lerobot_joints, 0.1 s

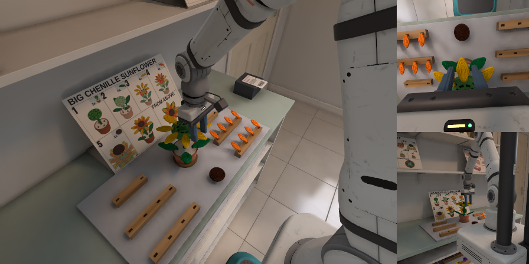R joints 16 24 114 -3 46 165, 493 -132 185, -9 -2 -100, -3 100 -1, 37. Torso joints 581. Base. Camera 218 222 644, 43 -55 -71, -78 -63 2
{"j1.pos": 15.8, "j2.pos": 24.3, "j3.pos": 114.4, "j4.pos": -3.2, "j5.pos": 46.4, "j6.pos": 165.1, "grip.pos": 33, "t1.pos": 580.8, "forward.pos": 0.0, "left.pos": 0.0, "turn_left.pos": 0.0}

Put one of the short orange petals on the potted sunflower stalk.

{"j1.pos": 15.8, "j2.pos": 23.1, "j3.pos": 113.8, "j4.pos": -3.1, "j5.pos": 48.1, "j6.pos": 165.0, "grip.pos": 33, "t1.pos": 580.8, "forward.pos": 0.0, "left.pos": 0.0, "turn_left.pos": 0.0}
